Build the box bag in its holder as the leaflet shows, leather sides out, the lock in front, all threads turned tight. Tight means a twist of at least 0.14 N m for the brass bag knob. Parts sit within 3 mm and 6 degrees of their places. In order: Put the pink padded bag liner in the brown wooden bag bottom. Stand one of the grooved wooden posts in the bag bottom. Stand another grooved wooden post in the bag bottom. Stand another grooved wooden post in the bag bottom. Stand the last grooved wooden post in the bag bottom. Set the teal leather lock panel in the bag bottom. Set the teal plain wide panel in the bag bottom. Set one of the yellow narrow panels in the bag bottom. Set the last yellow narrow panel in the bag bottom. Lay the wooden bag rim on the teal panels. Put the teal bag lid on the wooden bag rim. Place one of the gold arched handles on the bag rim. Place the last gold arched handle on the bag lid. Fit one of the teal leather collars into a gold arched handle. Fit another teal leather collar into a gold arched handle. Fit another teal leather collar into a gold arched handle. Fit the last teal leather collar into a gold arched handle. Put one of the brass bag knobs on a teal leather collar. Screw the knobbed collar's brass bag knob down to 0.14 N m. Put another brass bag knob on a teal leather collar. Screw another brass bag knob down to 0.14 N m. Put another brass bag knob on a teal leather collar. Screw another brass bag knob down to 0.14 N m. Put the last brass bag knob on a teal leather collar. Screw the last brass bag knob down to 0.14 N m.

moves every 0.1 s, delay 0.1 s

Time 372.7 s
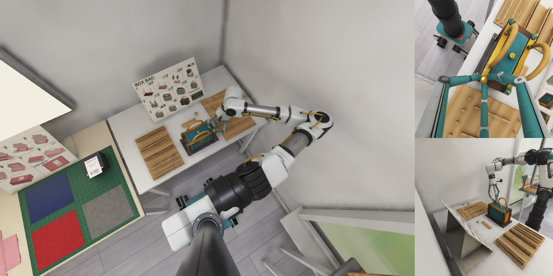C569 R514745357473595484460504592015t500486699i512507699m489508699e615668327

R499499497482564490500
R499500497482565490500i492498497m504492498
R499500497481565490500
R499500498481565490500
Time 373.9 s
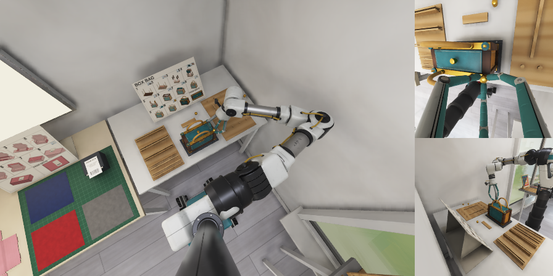C569 R514745357473595485596527498015t500485699i511507698m488506699e615667327

hold
R498500498501497500500t500503499i497498499m503497498
R498500498502494501500t500501500i500500501m500500501
R498499498503491501500t500499500i501500500m499500500
R499499498504487502500t500498500i501500500m499500500
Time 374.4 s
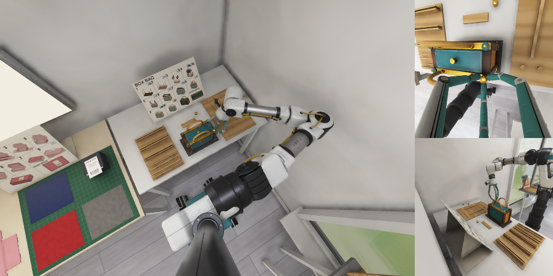C569 R514745357473595485596528501016t500485699i511508699m488507699e615668327

R499499498508473504500t500497500i502500499m498501499
R499499499512456507500
R499499499516443509500t500500499e502494500
R499499499518437510500t500501500
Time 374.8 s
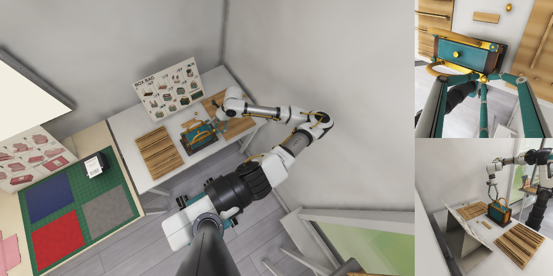C569 R514745357473595485591530529021t500482699i514509699m486508699e615668327

R500499499518436511500t500500501i501501500m498501500
R500499499518435511500t500499501i502501501m498501501
R500499499518435511500t500498501
R499499499519435511500
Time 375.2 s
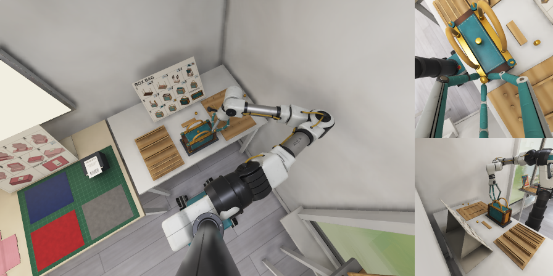C569 R514744357473595484543527586023t500482699i515509699m484509699e615666327

R499499498519435510500t500499500i501500500
R499498498519436510500
R499498498518435510500
R499499499518435510500
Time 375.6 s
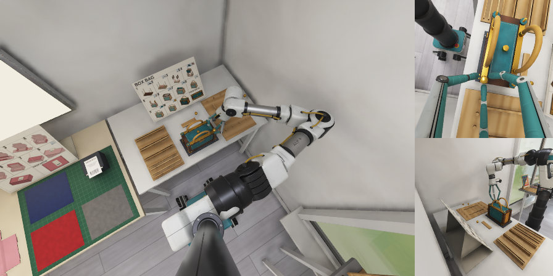C569 R514744357473595485470507595026t500481699i517510699m483510700e615666327

R499499499518435510500
R500499499518435511500
R500499499518436511500
R500499499518436511500
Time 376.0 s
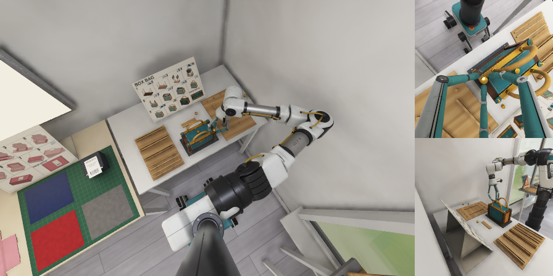C569 R514744357473595484414484548026t500481699i517510699m483510700e615667327

R499499499519435510500
R499498499519435510500
R499498498519435510500
R499498498518435511500
